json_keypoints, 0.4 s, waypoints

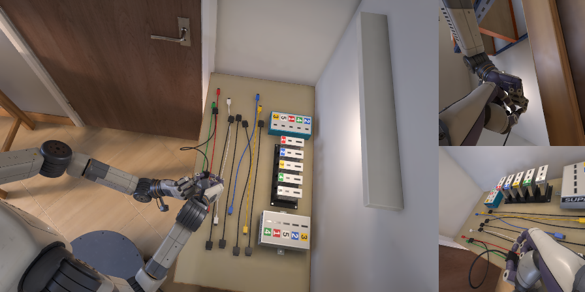R 531 -288 901, 54 67 -50, 52 -74 -42, 10, tips 17 30 108, 18 64 107, 6 45 63, -10 44 55, -22 42 51. L 507 -285 891, 86 -49 12, 44 63 -64, 0, tips 15 -37 123, 16 -56 124, 6 -43 74, -10 -41 65, -21 -39 59. Base. Camera 207 -480 2000, 37 17 -91, 50 -86 4
{"right": {"points": [465.8, -368.5, 961.2, 523.3, -276.9, 907.2, 538.9, -298.9, 894.6], "thumb": [17.4, 29.7, 107.6], "index": [18.2, 64.1, 107.0], "middle": [6.1, 44.8, 62.7], "ring": [-10.1, 43.7, 55.5], "little": [-21.9, 41.7, 50.8]}, "left": {"points": [403.1, -225.6, 876.7, 511.1, -278.3, 884.3, 502.2, -290.8, 897.1], "thumb": [15.4, -37.2, 122.6], "index": [16.4, -55.8, 123.7], "middle": [6.2, -43.4, 73.6], "ring": [-9.6, -40.6, 65.2], "little": [-21.2, -39.3, 58.8]}, "base": [0.0, 0.0, 0.000]}

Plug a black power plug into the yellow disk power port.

{"right": {"points": [465.6, -361.6, 967.0, 534.1, -273.2, 922.5, 542.5, -287.5, 911.4], "thumb": [17.9, 38.7, 103.6], "index": [19.2, 56.9, 103.8], "middle": [6.1, 44.5, 63.3], "ring": [-10.2, 44.0, 55.0], "little": [-21.1, 40.8, 51.8]}, "left": {"points": [414.9, -203.3, 906.4, 519.1, -263.8, 903.6, 508.3, -278.8, 916.6], "thumb": [15.2, -31.7, 124.9], "index": [15.3, -61.8, 126.1], "middle": [6.6, -43.2, 74.3], "ring": [-9.7, -39.9, 65.2], "little": [-21.1, -39.8, 58.7]}}
